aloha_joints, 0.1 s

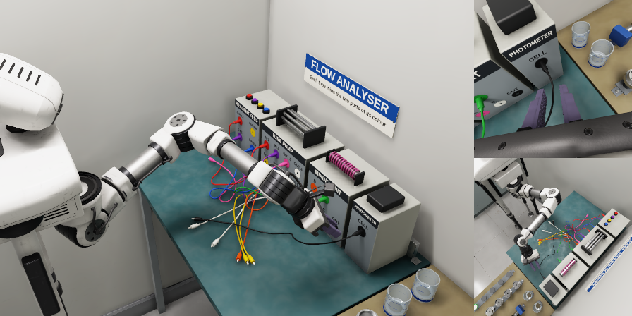R joints -22 107 85 104 114 72 -69, 799 -308 169, 66 -24 -71, -34 -94 -1, 23. Torso joints 573. Base. Camera 149 -954 1028, 40 71 -58, 87 -49 0
[-0.385, 1.862, 1.477, 1.810, 1.982, 1.261, -1.201, 0.21, 0.573, 0.000, 0.000, 0.000]

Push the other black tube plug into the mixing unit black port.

[-0.565, 1.794, 1.402, 1.919, 1.854, 1.093, -0.844, 0.21, 0.573, 0.000, 0.000, 0.000]
